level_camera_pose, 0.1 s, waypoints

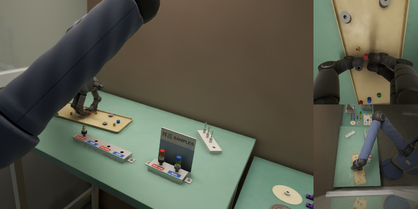R -274 490 1048, 0 100 1, -51 1 -86, 7, tips 0 -16 158, 15 14 160, -15 14 159. Base. Camera 501, 3 37 93, 100 -9 0
R432623512500600501449501414007t500500500i500500500m500500500 B500500500

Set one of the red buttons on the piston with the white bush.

R432623512500600501449500414004t500503499i500498499
